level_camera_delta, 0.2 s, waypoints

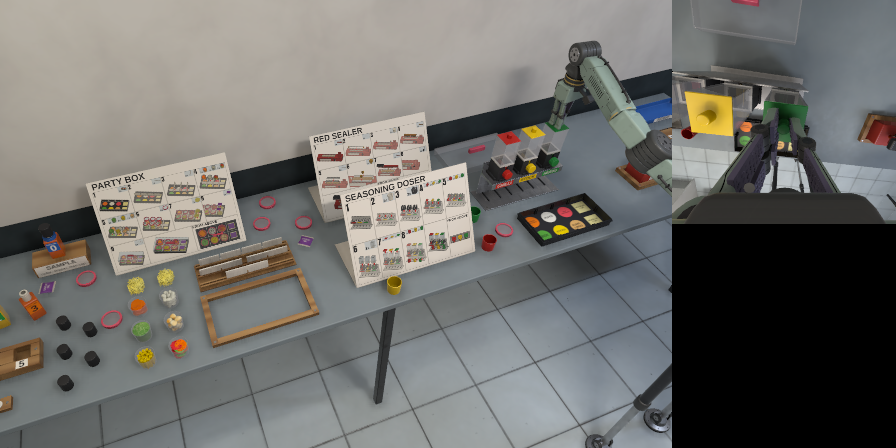R 746 1041 1473, -1 100 1, 88 0 48, 14. Base. Camera 2107, 0 72 69, 100 0 0

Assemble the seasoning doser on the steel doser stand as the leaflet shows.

R500499500499500499514 B500500500
